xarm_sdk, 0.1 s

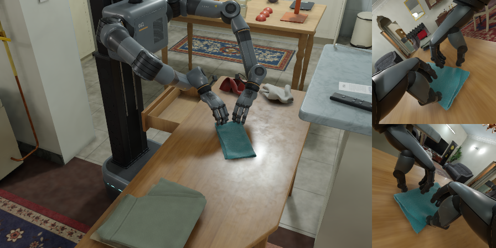R 523 -37 775, 22 0 -98, 89 -42 20, 36, tips 17 20 123, 26 73 124, 6 73 124, -15 73 121. L 584 19 773, -7 -22 -97, -18 96 -20, 36, tips 17 -21 123, 26 -73 124, 6 -73 124, -15 -73 121. Base. Camera 1142 -1201 1657, -47 68 -57, 83 56 -1
right.set_servo_cartesian([523.2, -37.0, 775.1, 168.3, -5.3, 66.0])
right.set_gripper_position(317)
right.move_thumb(16.6, 20.5, 123.4)
right.move_index(25.9, 72.7, 124.4)
right.move_middle(5.6, 72.7, 124.5)
right.move_ring(-14.9, 73.1, 120.8)
left.set_servo_cartesian([584.4, 19.4, 773.1, -168.3, -5.9, -170.8])
left.set_gripper_position(316)
left.move_thumb(16.7, -20.8, 123.1)
left.move_index(25.9, -72.9, 124.3)
left.move_middle(5.6, -73.0, 124.4)
left.move_ring(-14.9, -72.9, 121.3)
base.move(0.0, 0.0, 0.0)

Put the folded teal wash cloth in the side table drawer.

right.set_servo_cartesian([523.2, -32.0, 774.9, 168.3, -5.4, 66.5])
right.move_thumb(16.6, 20.7, 123.4)
right.move_index(25.4, 72.9, 124.3)
right.move_middle(5.6, 72.2, 124.5)
right.move_ring(-15.4, 73.1, 120.8)
left.set_servo_cartesian([584.6, 25.7, 772.6, -168.3, -6.1, -170.3])
left.set_gripper_position(318)
left.move_thumb(16.8, -20.5, 123.1)
left.move_index(25.4, -73.0, 124.3)
left.move_middle(5.6, -73.1, 124.4)
left.move_ring(-14.4, -73.0, 121.2)
